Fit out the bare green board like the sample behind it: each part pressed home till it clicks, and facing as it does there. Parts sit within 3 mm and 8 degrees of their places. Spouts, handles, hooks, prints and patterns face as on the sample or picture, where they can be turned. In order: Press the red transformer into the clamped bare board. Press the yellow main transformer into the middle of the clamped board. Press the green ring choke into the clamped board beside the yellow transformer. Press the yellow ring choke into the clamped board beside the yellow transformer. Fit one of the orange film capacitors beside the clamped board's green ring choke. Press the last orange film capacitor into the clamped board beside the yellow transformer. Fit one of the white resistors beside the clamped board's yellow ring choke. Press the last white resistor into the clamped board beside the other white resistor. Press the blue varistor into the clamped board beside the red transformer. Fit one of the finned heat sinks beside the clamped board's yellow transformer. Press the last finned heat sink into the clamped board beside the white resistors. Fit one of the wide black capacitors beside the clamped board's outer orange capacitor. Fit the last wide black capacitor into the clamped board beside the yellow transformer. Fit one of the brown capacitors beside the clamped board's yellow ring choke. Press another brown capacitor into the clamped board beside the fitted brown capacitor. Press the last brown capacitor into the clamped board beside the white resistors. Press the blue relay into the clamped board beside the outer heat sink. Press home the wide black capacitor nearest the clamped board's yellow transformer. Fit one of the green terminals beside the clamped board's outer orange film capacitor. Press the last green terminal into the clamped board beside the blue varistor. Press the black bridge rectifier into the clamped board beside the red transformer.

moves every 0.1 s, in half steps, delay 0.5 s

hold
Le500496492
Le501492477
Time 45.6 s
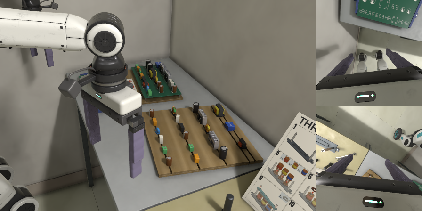C533 R479607363500600500429500570128e404535357 L385620514500600500571500430128e325508527

Le503490469
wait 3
L494500501
L482500502e486496511
L461500507e470492529
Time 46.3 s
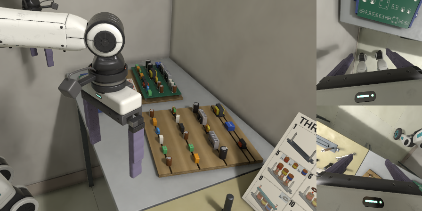C533 R479607363500600500429500570128e404534357 L385620514500600500571500430128e326507522

L441500509e454488543
L425498513e444490554
L417500513e436496562
L501500506500500500500
hold
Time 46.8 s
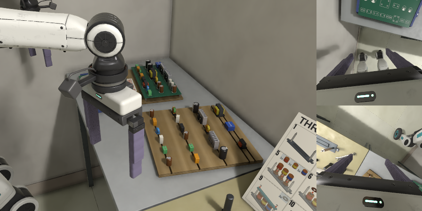C533 R479607363500600500429500570128e404535357 L381620515500600500571500430128e322506525

hold
hold
hold
hold
B500500496
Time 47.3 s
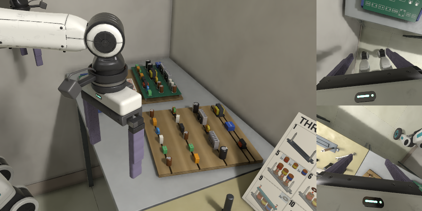C533 R479607363500600500429500570128e404535357 L374620516500600501571501429128e317504529

B500500489
B500500480
R500500500 B500500471
L502500498 B500500462
B500500454
R500500498 B500500446
B500500440
R498500498 L500500498 B500500434
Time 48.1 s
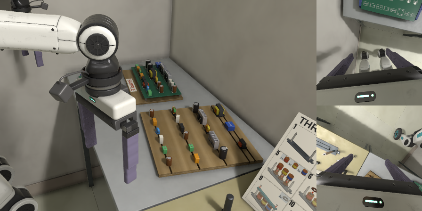C533 R475606356500600500432500573128e398535352 L376620514500600500568500426128e322505529

B500500429
B500500425
B500500422
B500500420
B500500420
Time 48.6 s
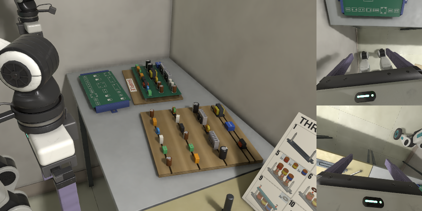C533 R453607327500600500448500585128e375535337 L388620500500600500552501414128e339505526

B500500420
B500500421
B500500423
B500500427
B500500431
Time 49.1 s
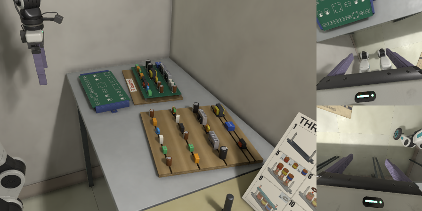C533 R415607295500600500472500596128e347535326 L398620480500600501528501404128e356505519

B500500437
B500500443
B500500450
B500500457
R502500500 B500500466
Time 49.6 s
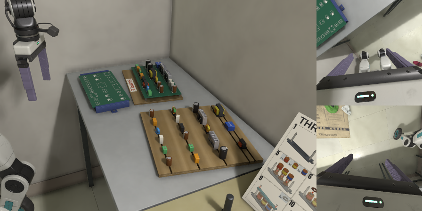C533 R360607272501600500504500600128e302535324 L403620452500600501495501400128e377505501

L500500502 B500500474
B500500483
R504500501
B505500499
B516500500
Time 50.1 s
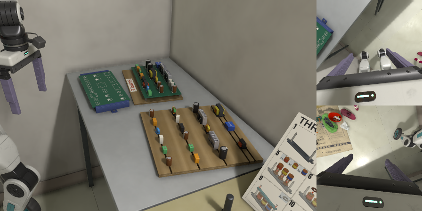C533 R325607267501600500523500597128e280535328 L402620435500600501476501403128e385505490

B530500500
B542500500
B551500500
R500500500 B557500500
B561500500
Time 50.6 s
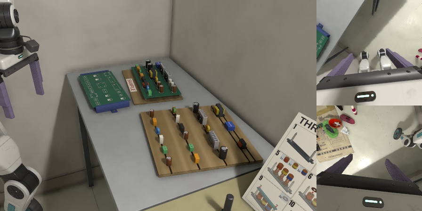C533 R319606267501600500527500596128e279535329 L402620432501600500472501404128e389505487

B562500500
B560500501
B555500501
B547500500
B537500500
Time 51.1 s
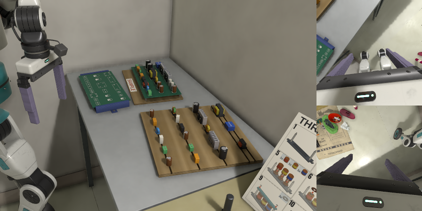C533 R341607260500600500527500596128e299535323 L424620426500600500472500404128e409505481

B525500500
B511500500
B502500502
B499500507
B499500514
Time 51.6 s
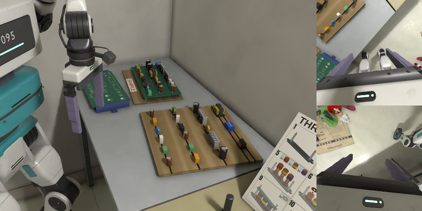C533 R373607251500600500527500596128e333535313 L457620416500600501472500404128e443505472

B500500521
R502500500 L502500502 B501500527
R502500500 L500500502 B501500533
B500500539
R502500502 B500500545
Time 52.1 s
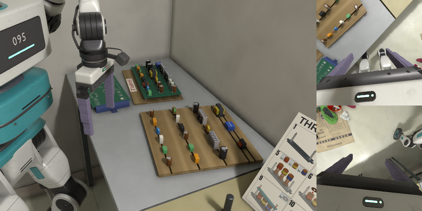C533 R380607250500600500526500597128e338535312 L461620416500600500474500404128e445505472

B500500551
B500500556
L500500502 B500500560
B500500565
R502498500 B500500569
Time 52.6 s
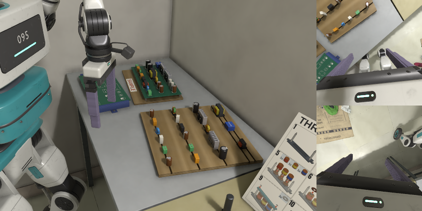C533 R403607252500600500514500599128e356535307 L463620427500600500486500401128e439505481

B500500573
B500500576
B500500578
B500500580
B500500582
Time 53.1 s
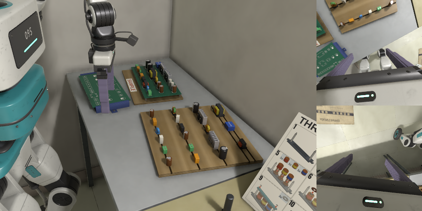C533 R444607263500600500491500600128e386535306 L462620447500600500508500400128e426505495

R500500502 B500500583
B500500584
R500500500 B500500584
B500500583
B500500582
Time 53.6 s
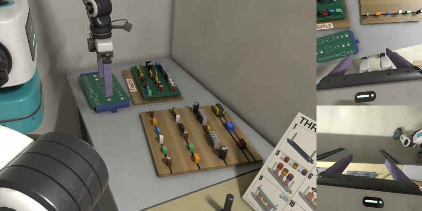C533 R491606290500600500462500593128e424535315 L454620472500600500537500407128e405505507

B500500581
B500500579
B500500576
B500500573
B500500569
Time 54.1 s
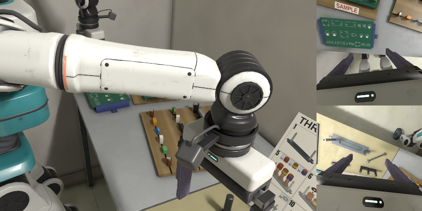C533 R531607334500600500435500576128e459535336 L438620494500600500565500424128e381505513

B500500566
B500500561
R500500498 B500500557
B500500551
B500500546
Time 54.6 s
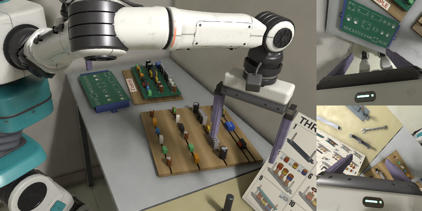C533 R552606378500600500417500556128e480535358 L420620509500600500583500444128e362505511

B500500540
B500500534
R500500498 L502500500 B500500528
B500500522
B500500515
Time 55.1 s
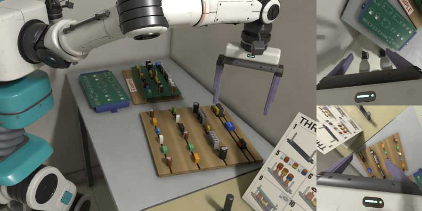C533 R560606423500600500406500534128e496535387 L400620517500600500594500466128e343505505

R502500498 B500500509
hold
hold
hold
hold
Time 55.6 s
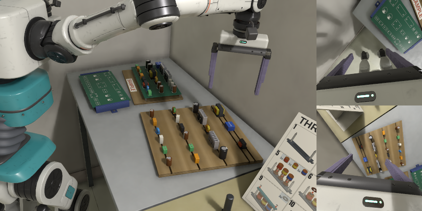C533 R560606442500600500403500524128e499534398 L392620519500600500597500476128e336505502

hold
R502502498
R503504493500498500500
R507510486500496500500e502514489
R510516479502494500500e505524485
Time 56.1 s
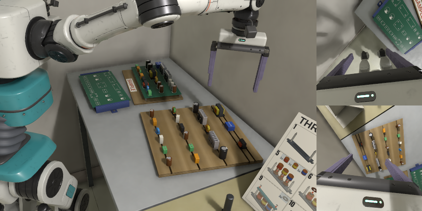C533 R560606445500600500403500522128e500534400 L390620519500600500597500477128e335505501

R513524475502492500500e504530483
R516528472502490500500e506536482
R516534472502488500500e508542482
R515542474500486500500e509546484
R513546477500484500500e511552487
R514546482500482500500e510552491
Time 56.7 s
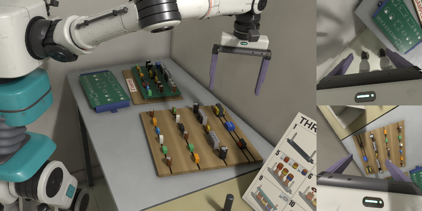C533 R562609441500600501402500519128e500539397 L390620519500600500597501477128e335505501

R514546491498480500500e513548501
R512542497498478500500e511546504
R511538502498478500500e510542506
R511532504498480498500e510538508
R510526506498484498500e508530508
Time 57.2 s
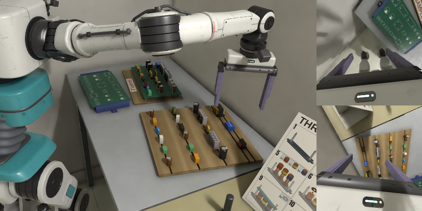C533 R566620434499600502400499505128e503552393 L390620519500600500597500477128e335505501

R508520508500486498500e508524508
R508514506498488498500e506516509
R505510505498492498500e503512505
hold
hold
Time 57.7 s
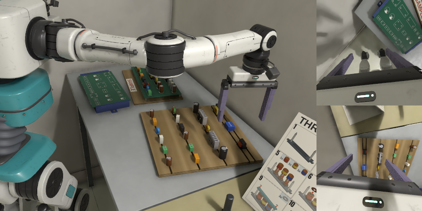C533 R569630434499600501401499486128e506563395 L390620519500600500597500477128e335504501

hold
R500504502
R502512502
R506524499
R510530498
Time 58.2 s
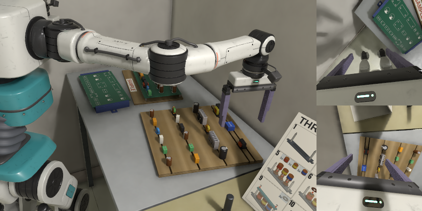C533 R570633435500600500402500478128e506566396 L390620519500600500597500477128e336504501

R512526497
R514518499500498500460
R514514497500498500460
R512514497502500500460
R510522498502500500460
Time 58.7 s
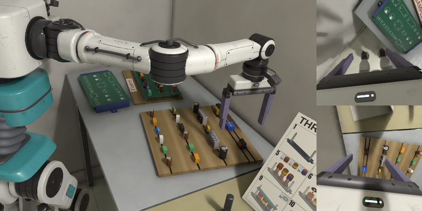C533 R572638435500600500402500478128e507566397 L390620519500600500597500477128e336505501

R506530499500500500460
R502528500500500500460
R500522500500500500464
R500514500
hold
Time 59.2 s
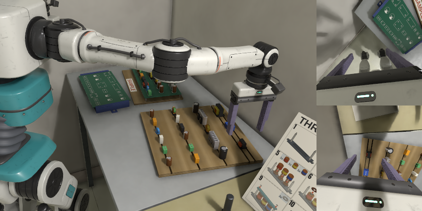C533 R575643435500600501403500478088e509567400 L390620519500600500597500477128e336504501

R500502500
hold
hold
hold
R500508500500502500500
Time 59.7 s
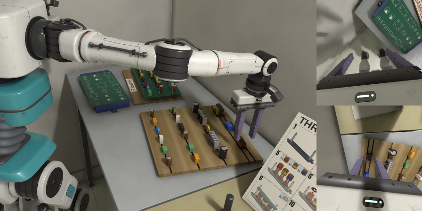C533 R575648435500600500403500478044e509567402 L390620519500600500597500477128e336504501

R500518500500504500500
R500526500
R500528500500502500500
R500522498
R500514500500502498460
R500506500500500498460
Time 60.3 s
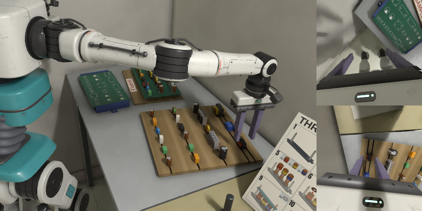C533 R575650435500600500402500479044e509567402 L390620519500600500597500477128e336505501

R500502498500500500460
R500500500500500500466
hold
hold
hold
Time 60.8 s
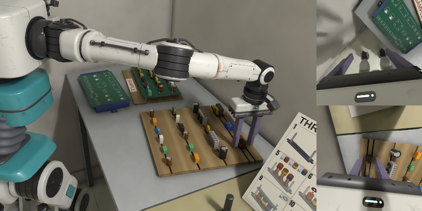C533 R575655435500600500402500480034e510567403 L390620519500600500597500477128e336505501

R500490500
R496474501500498502500
R482452510500488502500e488500476
R462438521500474500500
R434446535500456500500
R410464547500438500500
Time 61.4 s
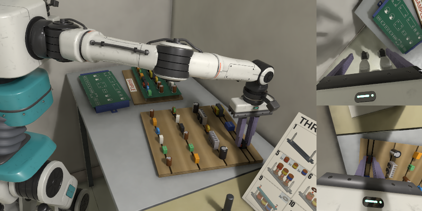C533 R575655435500600500402500480023e510567403 L390620519500600500597500477128e336505501

R396482556500428502500e480494466
R389494560500424502500e484500475
R387502562500422502500e491502486
R385502563501420504500e497504495
R385502565501420504500e503500505
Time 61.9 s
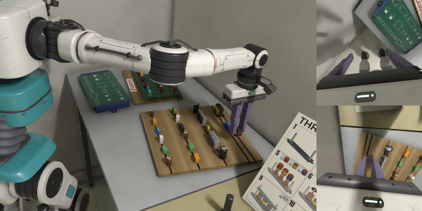C533 R564642440501600500410501456023e505565393 L390620519499600500597501477128e335505501

R385502565500422502500e509500514
R383502563498422502500e518504527
R383500563499420504500e525508537
R385502565501420504500
R387502562500422502500
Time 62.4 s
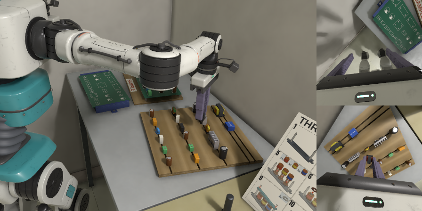C533 R534641456501600500463500407023e502565389 L390620519500600500597500477128e335505501

R387502561500422502500
R387500562500422502500
R387500562500422502500
R387500562500422502500
R387500562500424502500
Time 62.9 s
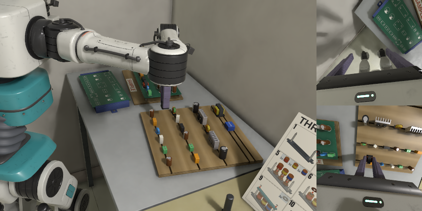C533 R503641473501600500536500407023e509566401 L390620519500600500597500477128e336504501

R387500561500424502500
R389500560500422502500e480512646
R391500562500424502500e465506643
R400504555500432502500e455506627
R414514546500442502500
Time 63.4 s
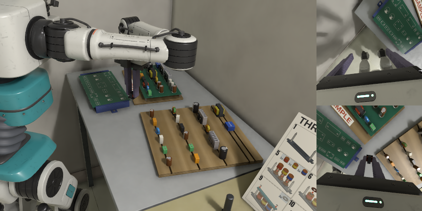C533 R472641490501600500590499457023e515570434 L390620519499600500597501477128e336504501

R440524532502458502500
R462530521502474502500
R482528510500488502500
R495524503
R500514500
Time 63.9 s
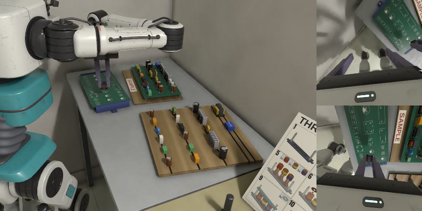C533 R443642506501600499597500524023e506574470 L390620519499600500597501477128e335505501

R500506500502500500500
R500502500
hold
hold
R499502494
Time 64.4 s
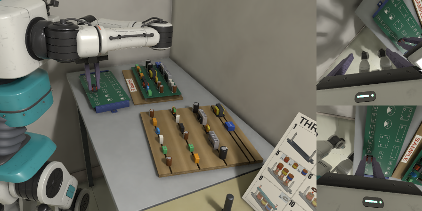C533 R435649510500600499591500541023e502577475 L390620519500600500597501477128e335505501

R498504490
R497506488
R498508490
R499508496
R500508498
R500508500
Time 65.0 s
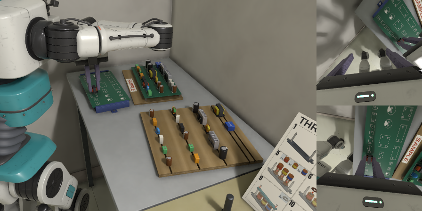C533 R435649509500600500591500541023e502577475 L390620519500600500597500477128e335505501

R500508500500498500500
R500506500
R500502500
hold
hold
